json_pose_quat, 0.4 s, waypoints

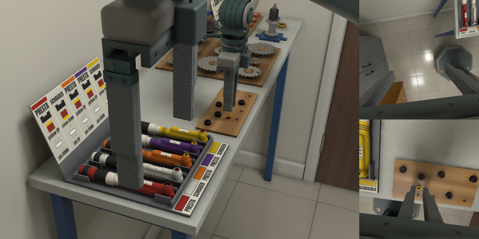R 472 -194 902, 0 0 -100, 1 -100 0, 19. L 360 500 1252, 0 0 -100, 0 -100 0, 128. Base. Camera 180 886 1542, 32 -79 -53, -92 -38 1
{"right": {"position": [0.472, -0.194, 0.902], "rotation": [0.002, -1.000, -0.005, 0.002], "gripper": 0.019}, "left": {"position": [0.360, 0.500, 1.252], "rotation": [0.001, 1.000, 0.000, -0.001], "gripper": 0.128}, "base": [0.000, 0.000, 0.000]}

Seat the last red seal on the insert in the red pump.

{"right": {"position": [0.471, -0.193, 0.878], "rotation": [0.002, -1.000, -0.006, 0.001]}, "left": {"rotation": [0.000, 1.000, 0.000, -0.001]}}
